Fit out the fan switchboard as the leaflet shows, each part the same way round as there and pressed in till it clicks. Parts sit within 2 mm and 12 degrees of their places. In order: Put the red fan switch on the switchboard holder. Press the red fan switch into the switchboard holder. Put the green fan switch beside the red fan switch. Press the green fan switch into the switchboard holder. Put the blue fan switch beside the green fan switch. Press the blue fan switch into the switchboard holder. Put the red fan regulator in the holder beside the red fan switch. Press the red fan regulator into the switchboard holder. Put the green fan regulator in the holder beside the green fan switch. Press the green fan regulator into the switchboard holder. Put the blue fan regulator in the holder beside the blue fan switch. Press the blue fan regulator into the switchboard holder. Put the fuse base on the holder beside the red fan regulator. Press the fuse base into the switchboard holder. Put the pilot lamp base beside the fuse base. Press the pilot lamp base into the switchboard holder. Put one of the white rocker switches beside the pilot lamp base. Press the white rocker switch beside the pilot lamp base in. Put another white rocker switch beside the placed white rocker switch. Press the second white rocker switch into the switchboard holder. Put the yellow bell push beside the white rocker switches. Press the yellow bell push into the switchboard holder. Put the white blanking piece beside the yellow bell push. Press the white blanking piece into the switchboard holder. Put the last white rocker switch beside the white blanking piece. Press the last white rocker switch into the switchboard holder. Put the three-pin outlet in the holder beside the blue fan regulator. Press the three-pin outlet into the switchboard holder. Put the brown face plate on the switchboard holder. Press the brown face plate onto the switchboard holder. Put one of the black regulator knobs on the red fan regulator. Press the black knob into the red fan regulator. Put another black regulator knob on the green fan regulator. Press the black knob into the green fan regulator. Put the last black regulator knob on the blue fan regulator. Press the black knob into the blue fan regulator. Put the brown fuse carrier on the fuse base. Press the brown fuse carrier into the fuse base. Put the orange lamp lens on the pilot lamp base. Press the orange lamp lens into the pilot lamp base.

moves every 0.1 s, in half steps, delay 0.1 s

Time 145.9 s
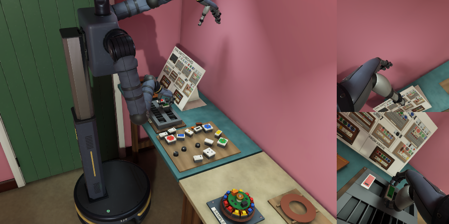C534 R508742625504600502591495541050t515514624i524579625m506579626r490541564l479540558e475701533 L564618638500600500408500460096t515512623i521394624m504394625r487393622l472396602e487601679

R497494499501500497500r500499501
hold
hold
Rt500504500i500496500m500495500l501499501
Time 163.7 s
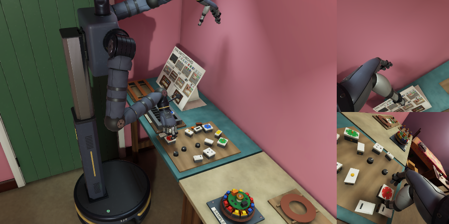C534 R515743552499600500543500410051t515514624i524579625m506579625r490540566l479539559e449697516 L564618638500600500408500460096t515512623i521394624m504394625r487393622l472396602e487601679

hold
hold
R509508505
R518520510
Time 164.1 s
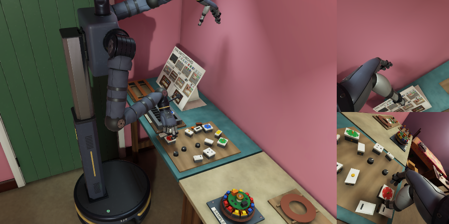C534 R515744552499600500543500410051t515514624i524579625m506579625r490540566l479539559e449698517 L564618638500600500408500460096t515512623i521394624m504394625r487393622l472396602e487601679

R514530507
R505532502
R500528500
R497524499
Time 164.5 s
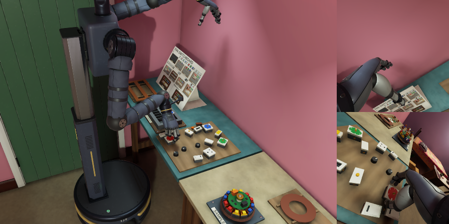C534 R518749554499600500543500410051t515514624i524579625m506579625r490540566l479539559e450699519 L564618638500600500408500460096t515512623i521394624m504394625r487393622l472396602e487601679

R494514496
R489506496
R489500494
R489500496
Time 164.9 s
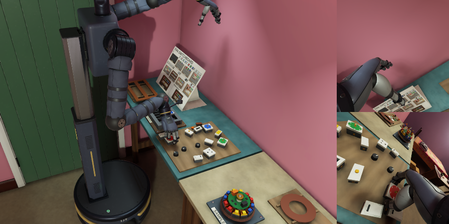C534 R517753553499600500543500410051t515514624i524579625m506579625r490540566l479539559e449698519 L564618638500600500408500460096t515512623i521394624m504394625r487393622l472396602e487601679

R494500496
hold
hold
hold
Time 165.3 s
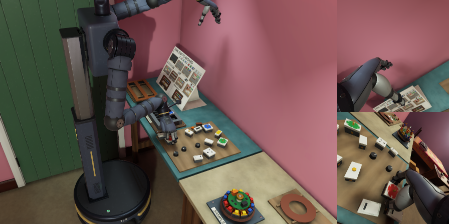C534 R515753552500600500543500410051t515514624i524579625m506579625r490540566l479539559e448698518 L564618638500600500408500460096t515512623i521394624m504394625r487393622l472396602e487601679

Rt500508500i500495500m500495500
Rt500509500
Rt499504500i500495500m500495500
Rt499499500m500499500
Rt501514497i499492499m500492498r500500498l500500499
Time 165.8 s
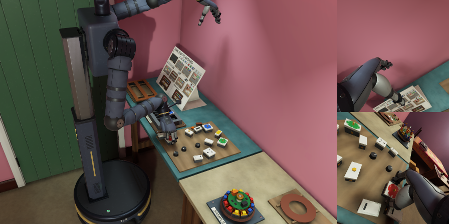C534 R515753552499600500543500410041t515519625i524575626m506576625r490540566l479539559e448698518 L564618638500600500408500460096t515512623i521394624m504394625r487393622l472396602e487601679

Rt503532490i498485496m500486495r500500497l500500497
Rt505543483i498480494m499480492
Rt504540484i498480494r500500497l501501497
R500490500t504540484i498478494m499479493r500500497l501501498
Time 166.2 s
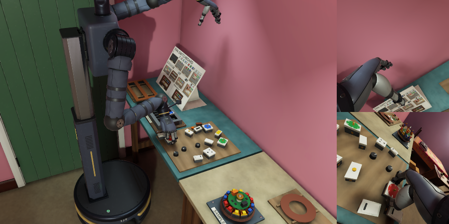C534 R515753552499600500543500410036t515522624i524573625m506574625r490540564l478539557e448698518 L564618638500600500408500460096t515512623i521394624m504394625r487393622l472396602e487601679

R500476500t504539485l501501498
R500460500t503535487i498480495m500481494r500500497l500500498e507498490
R498446501t503531490i498483496m499484495l500500498e505498496
R498448510499486498500t502526493i498486497m499487496r500501497l500500498e487498501
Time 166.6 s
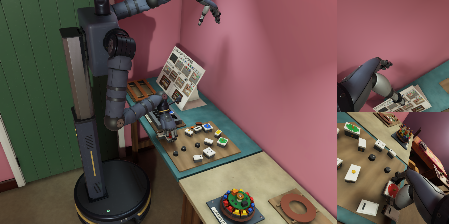C534 R515748552500600500543500410036t515522624i524573625m506573625r490540561l479540554e448698517 L564618638500600500408500460096t515512623i521394624m504394625r487393622l472396602e487601679

R497466521499460498500t502522495i499488498m499489497l500501498e488492483
R495478533499440498500t501519495i499489498m500490497r500501498e503482454
R493480538498430496500t501518496i499490498m500491497r500501498l500501499e516472438
R493482543500426496500t501517496i499491498l500501499e523466435
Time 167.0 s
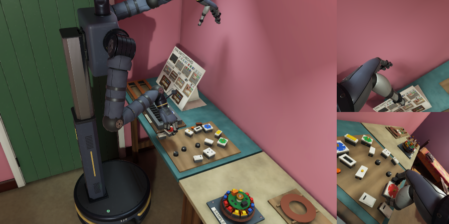C534 R515739557501600499565499424037t515521624i524573625m506573625r490541558l478541552e447696513 L564618638500600500408500460096t515512623i521394624m504394625r487393622l472396602e487601679

R493486543501424497500t502523494i499488497m500489496r499501499e531464433
R492488545501424497500t502527492i499486497m500487496r499502499e539462436
R492490545501424497500t503530490i499485496m500486495
R493492547504424498500t503531490i498484496m499485495
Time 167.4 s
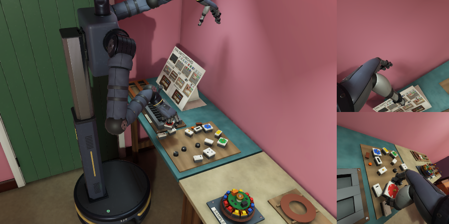C534 R513736566504600500596497471037t515521624i524573625m507573625r490542556l478542551e454688499 L564618637500600500408500460096t515512623i521394624m504394625r487393622l472396602e487601679

R495496546504422498500
R495498546504422498500
R495498546504424498500t502529491i499485496m500486495e575454466
R494498545504424498500t502527492i499486497m500487496e579454475
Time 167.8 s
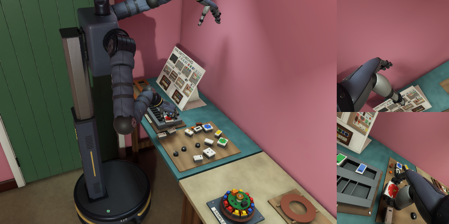C534 R512735576504600503596495528036t515522624i523573625m506573625r490543556l478542551e466679489 L564618638500600500408500460096t515512623i521394624m504394625r487393622l472396602e487601679

R497500546504424500500t502526492i499487497e580456483
R495500546504424500500t502524493m499488496e583458495
R497498546504424500500t502523494i498488498m499488497
R497498546505424502500m499489497
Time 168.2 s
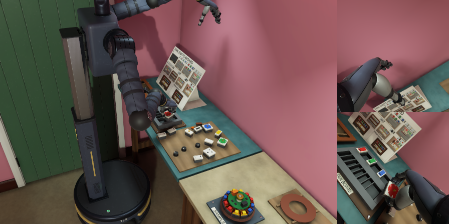C534 R510735586502600507565494576037t515522624i524573625m506573625r490543556l478542551e483671486 L564618638500600500408500460096t515512623i521394624m504394625r487393622l472396602e487601679

R497498547505424502500
R499498547505426502500t502522494i499488497
R501498546505430502500
R500498544503430503500
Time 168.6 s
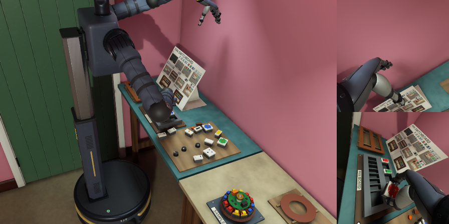C534 R509735596497600509514492599037t515522624i523573626m506573625r490543556l478542551e503664493 L564618637500600500408500460096t515512623i521394624m504394625r487393622l472396602e487601679

R498500545502428504500t502526493i499486497m500487496e571490573
R498498549502428504500t502528492i499485497m500486496
R495496551503426503500
R496498550503424503500t502527492
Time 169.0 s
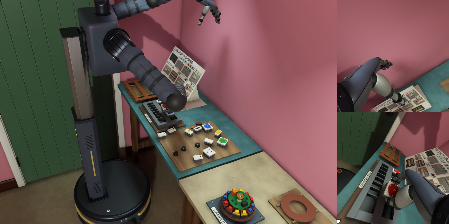C534 R508735605490599507462490592037t516522624i524573625m506573625r490543556l478542551e518661508 L564618638500600500408500460096t515512623i521394624m504394625r487393622l472396602e487601679

R495500551502424504500
R495500551500424504500t502525493i499487497m500487496
R495502551499424503500
R494504549499424503500t501524494m499488496
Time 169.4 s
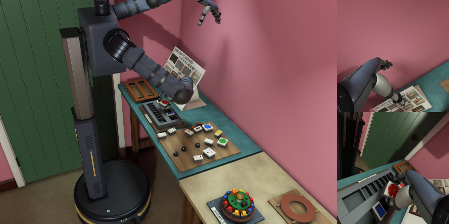C534 R507735616485599501418487556037t516522624i524573626m506573625r490543556l478542551e525666531 L564618637500600500408500460096t515512623i521394624m504394625r487393622l472396602e487601679

R493504547499424503500e505494641
R493506547499424503500t501523494i498488497
R494508549498424501500t502523494
R492508545498428501500t502524494
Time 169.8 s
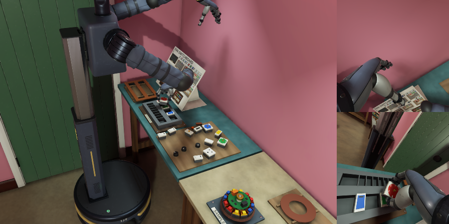C534 R505737626484598492401484503037t515521624i524573625m506573625r490543556l478542551e525666561 L564618638500600500408500460096t515512623i521394624m504394625r487393622l472396602e487601679

R494504536498444501500t502526493i499487497m500488496
R495508522499464498500t503527492i499486497m500487496
R497516508499484498500
R500520500
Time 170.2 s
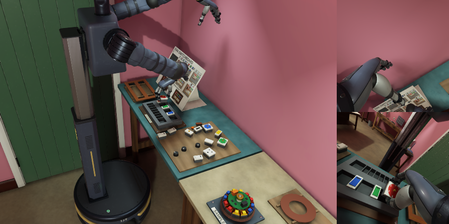C534 R504738634488598485409483462037t515521624i523573625m506573625r490543556l478542551e517664584 L564618638500600500408500460096t515512623i521394624m504394625r487393622l472396602e487601679

R501512497t502527492
hold
R500500500
hold
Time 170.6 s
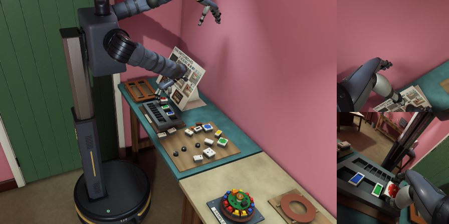C534 R504741634488598485410483461036t515522624i524573625m506573625r490543556l478542551e515665586 L564618637500600500408500460096t515512623i521394624m504394625r487393622l472396602e487601679

R500502500t502526493i499487497
R499510498
R499518498499498498500
R501518497t502525493m500488496
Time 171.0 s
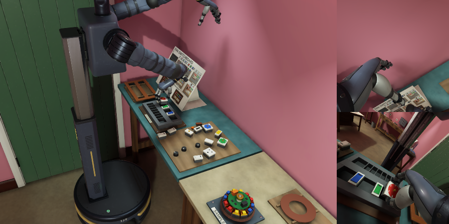C534 R504742634488598485409483461037t515522624i524573625m506573625r490543556l478542551e515666586 L564618638500600500408500460096t515512623i521394624m504394625r487393622l472396602e487601679

R501512497
R503506501
R502502505
R503500507t502524493i499488497
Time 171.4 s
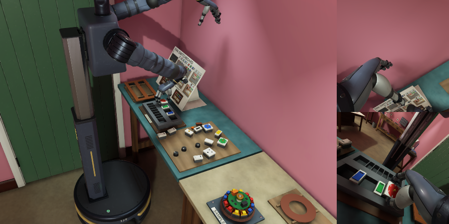C534 R504745633489598484410484460037t515521624i524573625m507573625r490543556l478542551e513667588 L564618638500600500408500460096t515512623i521394624m504394625r487393622l472396602e487601679

R501502506502500499500
R501506502508500494500
R498510496516500491500t501526493i498485497m499486496
R498510495517500490500t501528491i498483496m499484495
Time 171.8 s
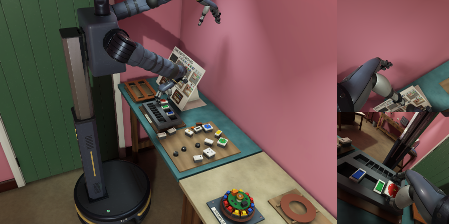C534 R505745634491599486410486460037t517523624i524574625m507574625r490543556l478542551e513667588 L564618637500600500408500460096t515512623i521394624m504394625r487393622l472396602e487601679

R496510495516500491500t501529491
R497506497513500494500t501528491
R498502496
R499502498502500499500t501527492i498484496m499485495
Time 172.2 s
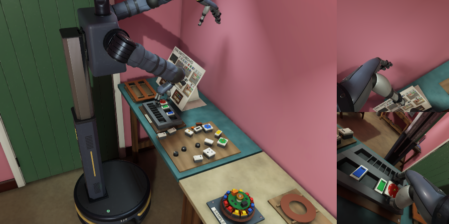C534 R504747633498600498409497459036t516522624i524573625m507574625r490543556l478542551e518668579 L564618637500600500408500460096t515512623i521394624m504394625r487393622l472396602e487601679

hold
Rt501526493i498485497m499486496
hold
Rt501517496i499491498m500491497
R500500500t500504499i500498499m500498499
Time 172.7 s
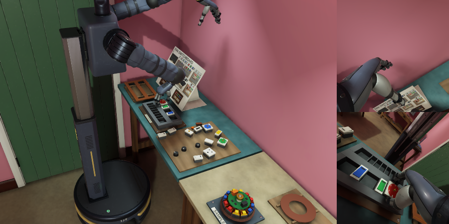C534 R504747633498600499409498458036t516522624i524573625m506573625r490543556l478542551e519668578 L564618638500600500408500460096t515512623i521394624m504394625r487393622l472396602e487601679

Rt500499500i500501500m500501500
Rt500498500i500502500m500502500
R500498500t500497500i500503500m500503500
Rt500494500i500505500m500505500r500499501l500500501
R500496500t499494500m500505500r500498504l501498503
